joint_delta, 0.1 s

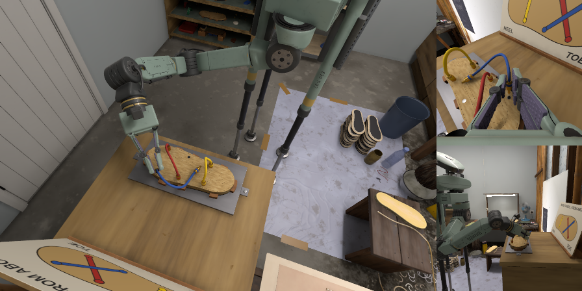R joints 76 67 -62 101 -73 75 -38, 765 -103 917, 46 71 -53, 84 -54 0, 11. Torso joints 586. Camera 935 167 1438, -50 -27 -82, -54 84 5

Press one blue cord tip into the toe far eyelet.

R503497499500500501497489
